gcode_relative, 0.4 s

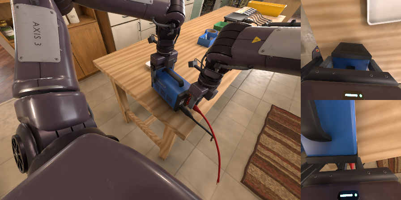R 456 90 41, -9 7 -99, 94 -32 -10, 21. L 496 279 72, 0 0 -100, 95 -32 0, 90. Camera 115 50 425, 50 40 -77, 62 -78 0

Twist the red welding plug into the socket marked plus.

T1 G91 G1 X0.7 Y-0.3 Z-1.0 A6.6 B19.0 C1.2 S0.0
T2 G91 G1 X0.0 Y-0.1 Z0.0 A0.0 B0.0 C0.0 S59.8
